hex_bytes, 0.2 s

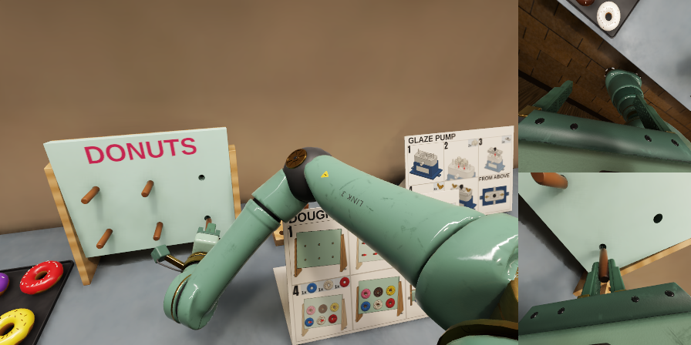R -121 478 407, -4 30 95, 22 -93 30, 15. L -416 306 -23, 0 100 0, 83 0 56, 110. Base. Head -34 36. Camera 626, 0 59 81, 100 0 0

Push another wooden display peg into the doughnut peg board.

81E7FF839800800800FFF800800800800800800000800800800800800
